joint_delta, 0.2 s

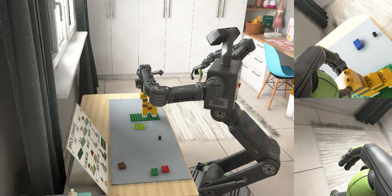R joints 51 119 -77 114 89 -27 17, 299 -557 90, 0 2 -100, 97 -24 0, 50, tips 15 14 124, 24 79 125, 6 79 126, -10 40 66, -21 39 60. L joints 91 47 -82 104 93 -60 -1, 487 103 182, 1 -1 -100, -53 85 -2, 25, tips 14 -25 124, 23 -66 125, 6 -66 124, -10 -43 56, -22 -42 51. Torso joints 304. Base. Camera -180 1697 911, 34 -85 -40, -92 -38 1

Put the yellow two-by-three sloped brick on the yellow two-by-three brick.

R500499501500500499500499t500500500i500500500m500500500r500500500l500500500 L493499496500498502498485t502482494i499509498m499508497r500500500l500500500 B500500500
